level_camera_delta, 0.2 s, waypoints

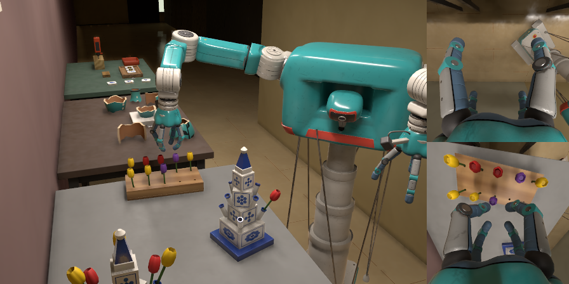R -148 509 1148, -7 100 4, 94 8 -34, 39, tips 0 -26 123, 26 0 123, 0 26 123, -26 0 123. L 432 431 763, 0 100 0, -89 0 45, 126, tips 0 73 123, 73 0 123, 0 -73 123, -73 0 123. Base. Camera 679, 0 40 92, 100 0 0

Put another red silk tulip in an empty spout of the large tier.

R454509528497506495499t500500500i500500500m500499500r500500500 L500500500500500500500 B500500500
